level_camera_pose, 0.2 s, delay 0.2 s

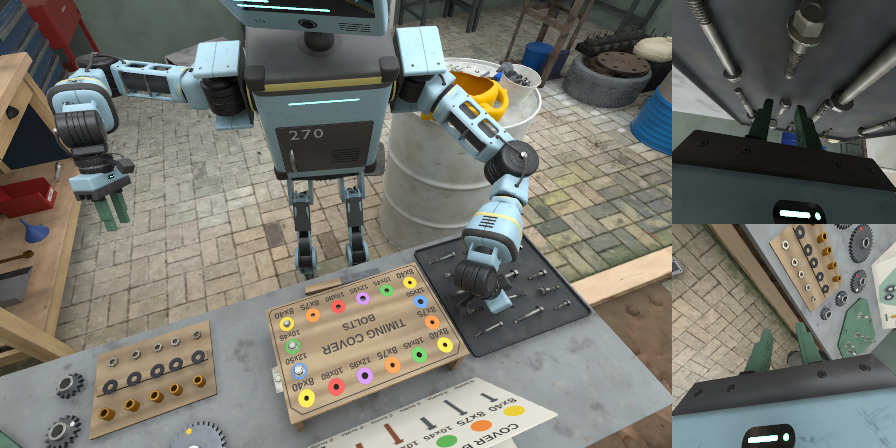R -514 571 494, 5 90 -42, -7 -42 -90, 33. L 420 809 416, 61 77 17, -25 -1 97, 31. Base. Camera 838, -2 77 64, 100 2 0
R372643373505590458493458410033 L605702354561577517475499597031 B500500500

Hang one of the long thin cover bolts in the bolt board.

L606704354561577517475499597031
